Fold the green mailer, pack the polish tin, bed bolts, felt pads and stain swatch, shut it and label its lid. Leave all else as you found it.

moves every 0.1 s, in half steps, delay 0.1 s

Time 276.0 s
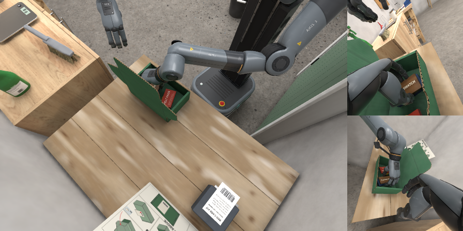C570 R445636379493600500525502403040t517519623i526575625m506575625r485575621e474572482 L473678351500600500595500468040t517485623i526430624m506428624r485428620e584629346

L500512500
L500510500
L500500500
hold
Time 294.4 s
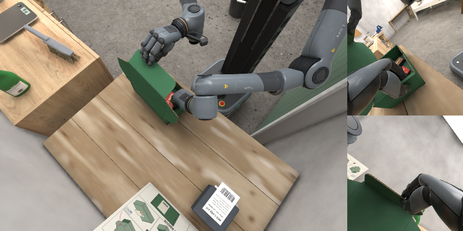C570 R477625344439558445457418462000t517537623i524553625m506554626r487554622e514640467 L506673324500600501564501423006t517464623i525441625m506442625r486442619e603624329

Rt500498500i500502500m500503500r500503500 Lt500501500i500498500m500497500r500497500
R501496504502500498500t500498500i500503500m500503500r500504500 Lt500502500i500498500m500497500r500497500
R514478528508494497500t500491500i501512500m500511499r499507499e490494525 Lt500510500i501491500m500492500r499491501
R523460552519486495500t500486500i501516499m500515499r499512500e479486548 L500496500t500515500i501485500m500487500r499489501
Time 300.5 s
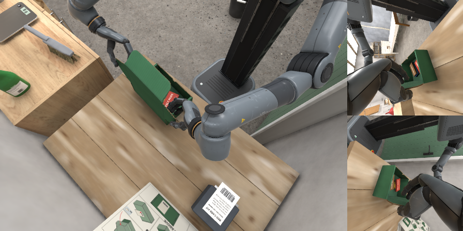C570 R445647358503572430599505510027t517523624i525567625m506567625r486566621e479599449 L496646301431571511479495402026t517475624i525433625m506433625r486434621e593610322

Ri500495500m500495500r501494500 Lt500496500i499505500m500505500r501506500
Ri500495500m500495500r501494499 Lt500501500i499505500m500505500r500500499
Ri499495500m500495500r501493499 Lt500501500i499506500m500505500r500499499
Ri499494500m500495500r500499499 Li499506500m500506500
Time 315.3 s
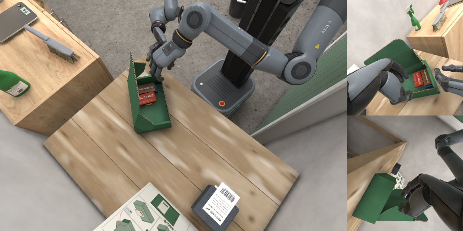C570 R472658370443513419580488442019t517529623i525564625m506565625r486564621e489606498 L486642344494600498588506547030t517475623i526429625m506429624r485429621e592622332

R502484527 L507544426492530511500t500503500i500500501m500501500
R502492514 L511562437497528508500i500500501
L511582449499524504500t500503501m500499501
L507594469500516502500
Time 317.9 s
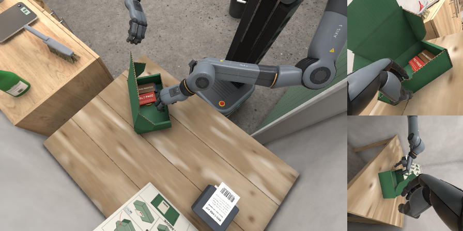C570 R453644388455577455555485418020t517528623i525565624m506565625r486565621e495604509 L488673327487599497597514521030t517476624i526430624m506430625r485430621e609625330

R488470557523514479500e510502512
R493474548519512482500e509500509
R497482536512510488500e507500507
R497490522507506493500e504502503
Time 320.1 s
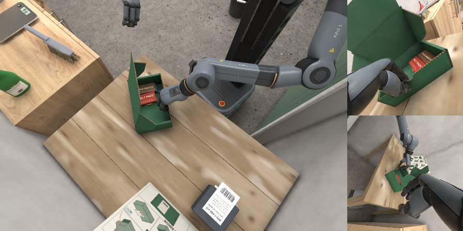C570 R451637403465590474542491410020t517528623i525565624m506565625r486565621e498604512 L488673327487599497597514521001t517463624i524446625m506445625r487446622e608625330

Lt503473488i499517493m500508497r500505498
Li499515493
Lr500503499
Lr500504498
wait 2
L507500509500492500500
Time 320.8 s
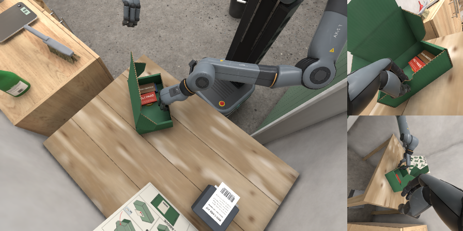C570 R451637403465590474542491410020t517528623i525565624m506565625r486565621e498604512 L488673327487599497597514521000t517462623i524448625m506448624r487448621e608625330

L513500520500484500500
L516498529500480502500
L514500528500480502500
L514500528500480500500
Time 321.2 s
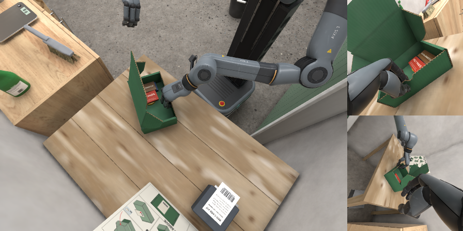C570 R451637403465590474542491410020t517528623i525565624m506565625r486565621e498604512 L491673331487599495594514532000t517462623i524448625m506448624r487447621e610629333

L514500528500480500500
L514500526500482500500e503516519
L514500526500482500500e501514518
L514500526500480500500
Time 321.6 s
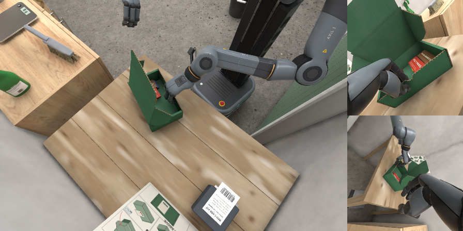C570 R451638403465590474542491410020t517528623i525565624m506565625r486565621e498604512 L494673336487599493588514545000t517462623i524448625m506448624r487447621e612633339

L514500528500480500500
L514500528500482500500
L514500528500482500500
L514500526500480500500
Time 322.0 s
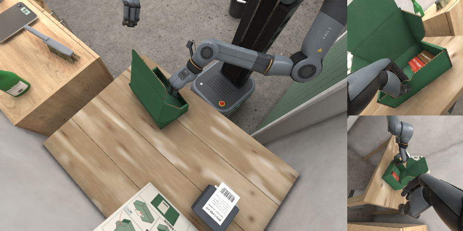C570 R451637403465590474542491410020t517528623i525565624m506565625r486565621e498604512 L497673342488599492581514557000t517462623i524448625m506448624r487448621e612637344

L513500524500480500500t505475489i499514494
L511500520500484500500
L508500515500490500500
L505500509
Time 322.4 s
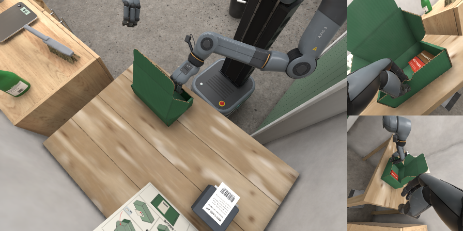C570 R451637403465590474542491410020t517528623i525565624m506565625r486565621e498604512 L500673347489599490573514567000t517461623i524448625m506448624r487448621e611640350

L502500502500498500500
hold
hold
R509480477499514494500t500495500i500505500m500505500r500505500 L502500498500502500500
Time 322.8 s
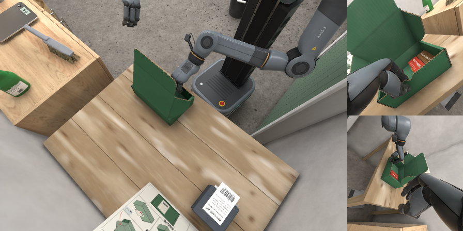C570 R451637403465590474542491410020t517528623i525565624m506565625r486565621e498604512 L500673348490599490572514568000t517461623i524448625m506448624r487448621e611640351

R517458452500528488500 L505500495500506500500
R520450442498532486500 L505500493500508500500
R520450442498532486500 L505500493500508500500
R520450444498534488500 L505500495500508500500
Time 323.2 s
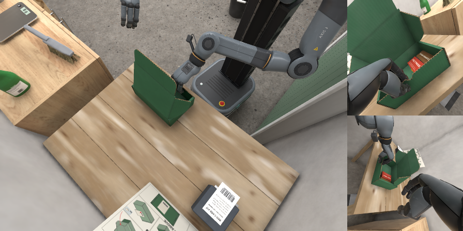C570 R454629393469593480523487404030t517524623i526570624m506570625r485570621e494605508 L501673347489599491575514565000t518461623i524447625m506448624r487448621e613640349

R518450444496534487500 L505500497500508500500
R520452444496534487500 L505500495500506500500
R522454443496534487500 L505500495500506500500
R525460441496532487500 L503500496
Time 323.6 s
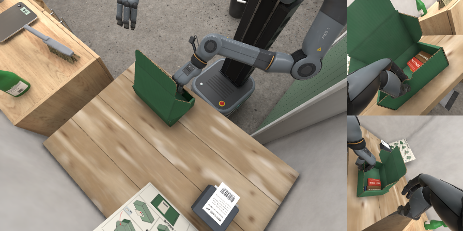C570 R459618380474596486493484402030t517524623i526570624m506570625r485570621e487607493 L502673346489599491579514560000t518461623i524447625m506448624r487449620e615639347

R525466441496532487500
R527470441496534487500
R529476441495534489500
R531482440493534491500
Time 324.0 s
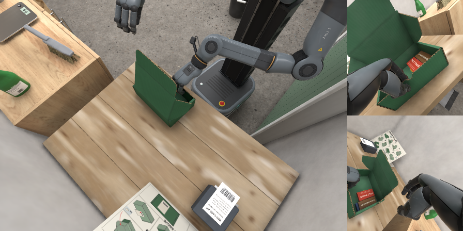C570 R464612369480597488471482406030t517524623i526570624m506570625r485570621e483609480 L502673345489599491579514560000t518461623i524447625m506448624r487449620e615639347

R533486436493534493500
R535492436495534493500
R537494437495534491500
R535494438493534491500
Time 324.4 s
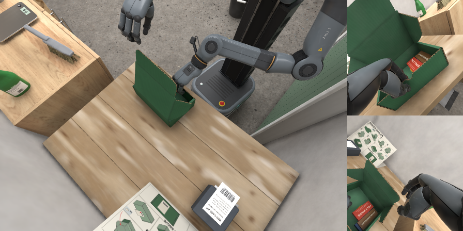C570 R473609353484598489443481420030t517524623i526570624m506570625r485570621e483610457 L502673345489599491579514560000t518461623i524447625m506448624r487449620e615639347

R535494440493534493500
R529496450495528495500
R519498464496518497500
R508498483498510498500
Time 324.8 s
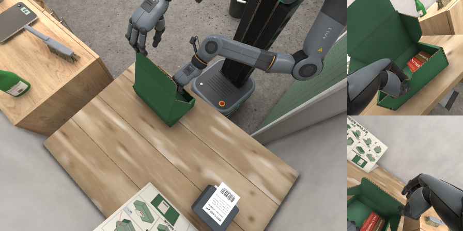C570 R478608343485598488428481433030t517524623i526570624m506570625r485570621e485610445 L502673345489599491579514560000t518461623i524447625m506448624r487449620e615639347

R503500496
hold
hold
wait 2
L500500502
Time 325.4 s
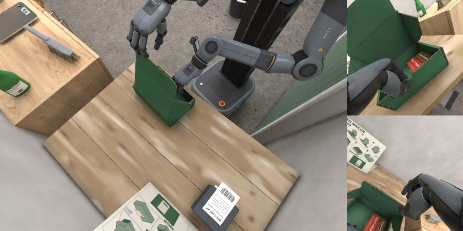C570 R479608342486598488426482435030t517524623i526570624m506570625r485570621e486609441 L502673345489599491579514560000t518461623i524447625m506448624r487449620e615639347

hold
Lt503475489i499516493m500506496r500502499
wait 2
R495522493500498500500
R490546486500496498500
R486558484500494498500
R488554484
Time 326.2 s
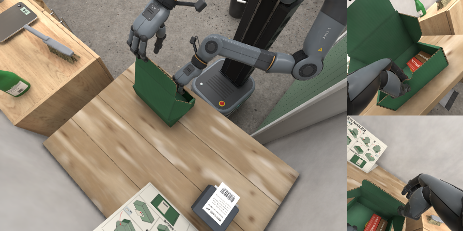C570 R478613340487598488427482434030t517524623i526570624m506570625r485570621e487611442 L502673346489599491579514560000t517461623i524447625m506448624r487449620e615639347

R493532491502498500500
R498510498
hold
hold
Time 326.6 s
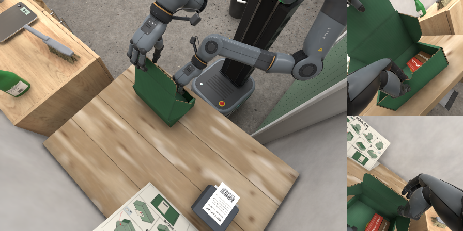C570 R476620338487599489428483432030t517524623i526570624m506570625r485570621e488613443 L502673346489599491579514560000t517461623i524447625m506448624r487449620e615639347

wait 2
Rt500505500i500496500m500495500r500496500
hold
Ri500496500m500495500r500496500
Rt500504500i500496500m500494500r500495500
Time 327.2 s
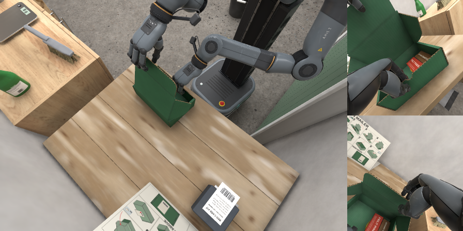C570 R476620338487599489428483432022t517527623i525567624m506566625r486567621e488613443 L502673346489599491579514560000t517461623i524447625m506448624r487449620e615639347

Ri500496500m500495500
Rt500503500i500496500m500494500r500495500
Rt500504500i500496500m500494500r500495500
Ri500496500m500494500r500495500
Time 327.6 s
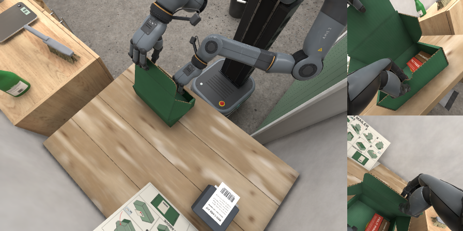C570 R476620338487599489428483432014t517531623i525562624m506560625r486562621e488613443 L502673346489599491579514560000t517461623i524447625m506448624r487449620e615639347

Rt500504500i500496500m500494499r500495500
Rt500504500i500495500m500494499r500495500
Rt500504500i500495500m500496500r500495500
Rt500504500i500495500r500495500
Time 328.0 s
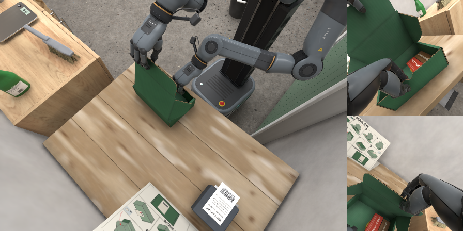C570 R476620338487599489428483432004t517535624i524557625m506553625r487556621e488613443 L502673346489599491579514560000t517461623i524447625m506448624r487449620e615639347

Rt500499500i500495500m500501500
Rt500504499i500499499m500498499r500495500
Rt501511496i500496498m500496498
Rt502518493i500494496m500494497r500498499
